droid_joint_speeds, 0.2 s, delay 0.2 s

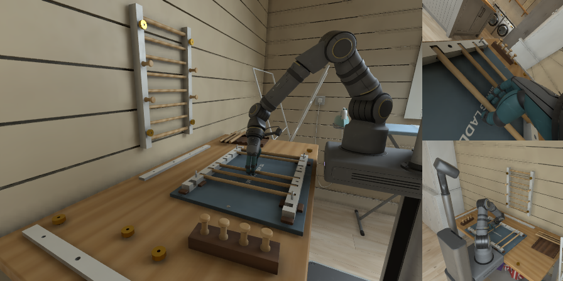R joints -47 36 -28 110 -104 -52 56, 396 255 32, -2 0 -100, -3 100 0, 24, tips 10 21 104, 17 57 105, 4 57 105. Torso joints 575. Base. Camera 211 922 309, 45 -86 -24, -88 -47 0

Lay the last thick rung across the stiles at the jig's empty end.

[-0.02, -0.13, -0.07, 0.03, -0.13, -0.05, 0.11, 0.76, 0.011, 0.009, 0.000, 0.002, -0.009, 0.000, -0.004, -0.009, 0.001, 0.000, 0.000, 0.000, 0.00]
